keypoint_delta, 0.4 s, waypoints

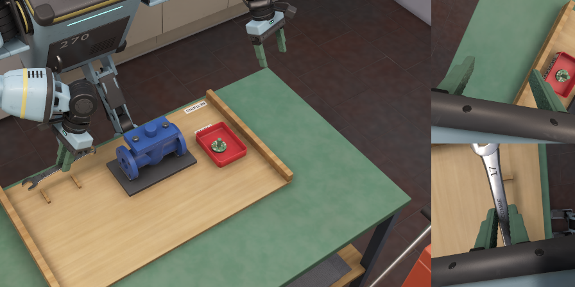R -328 1235 984, -30 92 -25, -65 0 76, 17. L 224 1116 1309, 31 92 -25, -65 1 -76, 80. Base. Camera 1341, 4 75 66, 100 -5 0

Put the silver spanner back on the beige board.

R494563489482499517507499494 L500499500 B500500500
